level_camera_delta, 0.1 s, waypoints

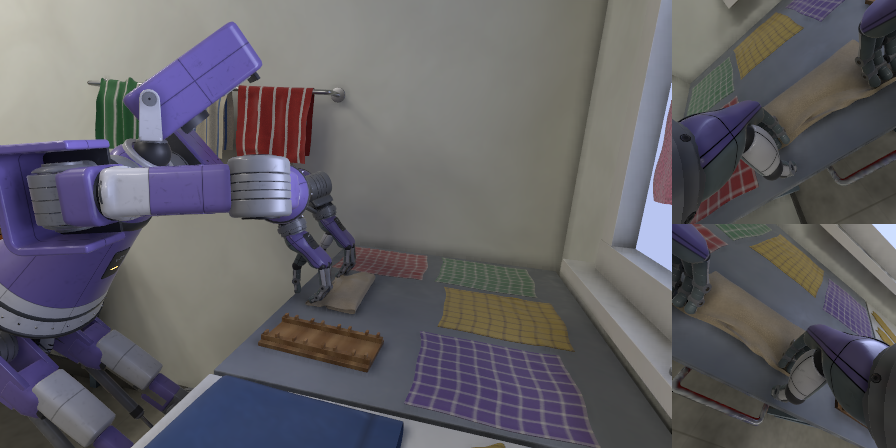R -42 358 922, -16 99 6, 93 17 -32, 30, tips 15 24 124, 21 69 125, 4 70 125, -12 70 121. L 9 357 1087, -20 98 6, -94 -21 28, 30, tips 15 -24 124, 21 -69 125, 4 -69 125, -13 -69 122. Base. Camera 1157, 1 21 98, 100 -6 0

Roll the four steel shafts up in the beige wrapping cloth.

R496500502500500500501t500499500i500500500m500500501r499500501 L494500502500500500501t500500500i500500499m500499500r500499501 B499500500
